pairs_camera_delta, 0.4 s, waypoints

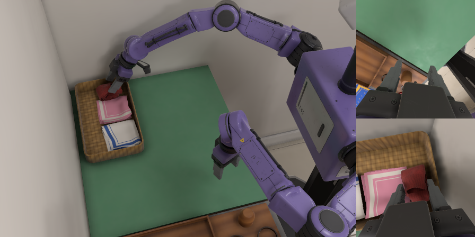R -260 -135 1552, -53 58 61, -25 -80 54, 52. L 147 151 1217, -1 63 78, 77 -50 41, 59. Base. Camera 1976, 1 -62 -78

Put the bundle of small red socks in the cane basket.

R: position x=+56 y=-31 z=-72 rotation rx=+5.5 ry=+0.8 rz=-15.8 grip=+16 | L: position x=+0 y=+0 z=+0 rotation rx=+0.0 ry=+0.0 rz=+0.0 | base forward=+0 left=+0 turn_left=+0.0
